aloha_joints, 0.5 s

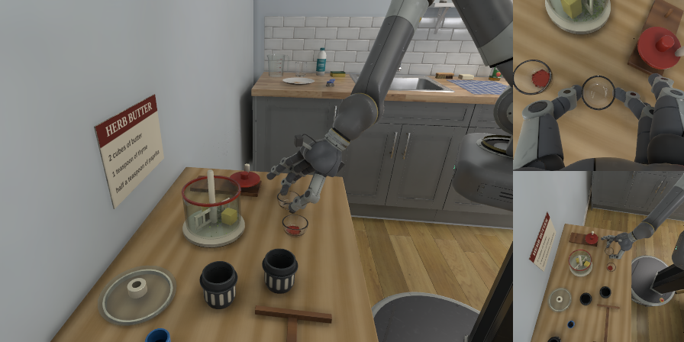R joints 8 31 39 135 32 -19 41, 513 276 31, 44 38 -81, 71 -70 6, 53, tips 0 -39 176, 30 94 177, 0 37 178, -30 94 176. Torso joints 741. Base. Camera 203 935 468, 48 -76 -45, -84 -54 0
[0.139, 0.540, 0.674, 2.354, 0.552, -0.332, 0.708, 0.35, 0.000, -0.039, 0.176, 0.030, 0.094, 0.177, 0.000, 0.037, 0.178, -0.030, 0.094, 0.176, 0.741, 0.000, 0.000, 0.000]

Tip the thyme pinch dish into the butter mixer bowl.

[0.135, 0.522, 0.671, 2.355, 0.560, -0.315, 0.705, 0.39, 0.000, -0.044, 0.176, 0.030, 0.094, 0.177, 0.000, 0.041, 0.178, -0.030, 0.094, 0.176, 0.741, 0.000, 0.000, 0.000]
